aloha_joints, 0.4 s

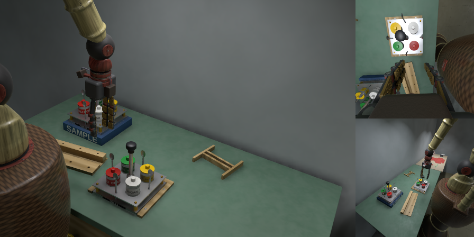R joints 6 -10 41 123 3 26 71, 360 -25 256, -1 2 -100, -98 -18 0, 60. Torso joints 387. Base. Camera -297 -838 896, 69 52 -50, 64 -77 8
[0.101, -0.168, 0.708, 2.153, 0.057, 0.457, 1.242, 0.45, 0.387, 0.000, 0.000, 0.000]

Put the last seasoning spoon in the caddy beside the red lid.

done
